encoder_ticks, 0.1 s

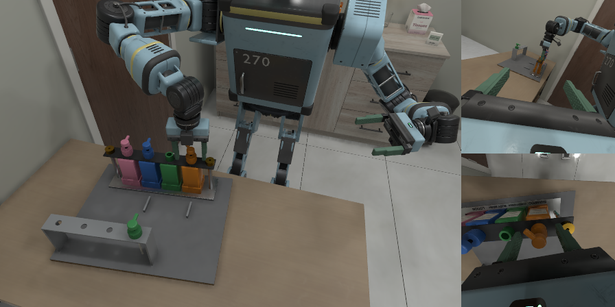R joints 120 33 -112 104 -85 73 -129, 470 -148 957, 0 0 -100, -29 96 0, 68. L joints -4 36 36 122 -54 77 -59, 331 323 1052, 38 -92 -7, -92 -39 8, 110. Torso joints 469. Base. Camera 1040 139 1560, -70 -20 -69, -30 95 3
3408,2419,773,3226,1086,2873,583,68,2007,2461,2459,3431,1432,2922,1373,110,469,0,0,2048

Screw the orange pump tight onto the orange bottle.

3396,2421,789,3225,1078,2886,310,68,2007,2461,2459,3431,1432,2922,1373,110,469,0,0,2048
